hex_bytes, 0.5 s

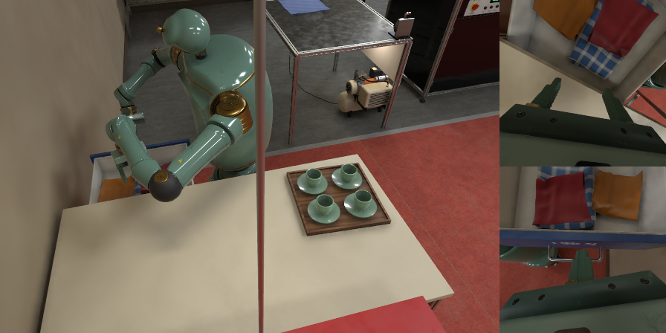R -532 992 1211, 13 85 -52, -89 -13 -44, 0. L -429 894 901, 1 100 0, 86 -1 52, 78. Base. Camera 1774, -2 69 72, 100 2 0

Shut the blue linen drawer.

78972294A7A58FE8FBFFF6E27C57E88047F895C49F800800800
